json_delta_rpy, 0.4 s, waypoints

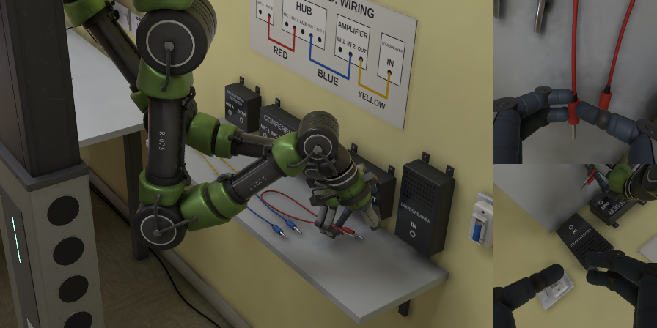R 410 -394 258, 72 22 -66, 23 82 53, 23, tips 0 -21 129, 12 19 131, -12 19 131. L 517 -187 23, 1 -6 -100, 98 20 0, 3, tips 0 9 124, 12 -10 129, -12 -12 130. Base. Camera -520 -1276 1070, 50 71 -50, 82 -57 1

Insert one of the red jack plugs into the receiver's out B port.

{"right": {"position": {"x": 0.2, "y": 0.0, "z": -0.2}, "thumb": {"thumb_x": 0.0, "thumb_y": -0.2, "thumb_z": 0.1}, "index": {"index_x": 0.0, "index_y": 0.3, "index_z": 0.1}, "middle": {"middle_x": 0.0, "middle_y": 0.3, "middle_z": 0.1}}, "left": {"position": {"x": -0.5, "y": -0.1, "z": 31.6}, "rotation": {"roll": 0.0, "pitch": 0.1, "yaw": 0.0}, "grip": 0.00, "thumb": {"thumb_x": 0.0, "thumb_y": -18.5, "thumb_z": -14.3}, "index": {"index_x": 0.0, "index_y": 18.1, "index_z": -12.3}, "middle": {"middle_x": 0.0, "middle_y": 19.5, "middle_z": -13.0}}, "base": {"forward": -0.1, "left": 0.0, "turn_left": 0.0}}
